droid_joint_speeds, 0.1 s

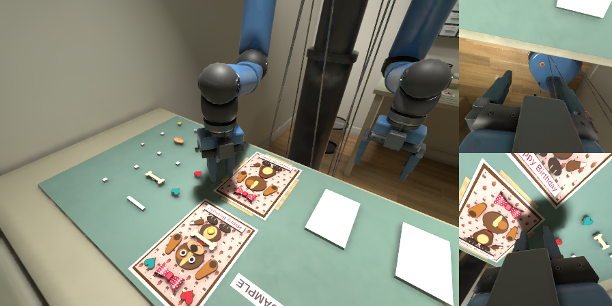R joints -11 12 94 0 -106 -35, 498 -132 50, 0 0 -100, 72 -69 0, 32. L joints 0 -24 130 0 -106 -9, 283 217 54, 0 0 -100, -15 -99 0, 94. Torso joints 755. Base. Camera 866 81 423, -72 -37 -59, -47 89 1

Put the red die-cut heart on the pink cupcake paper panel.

[0.35, -0.05, 0.06, 0.01, -0.01, -1.65, 0.66, 0.00, 0.00, 0.00, 0.00, 0.00, 0.00, 0.00, 0.000, 0.000, 0.000, 0.00]
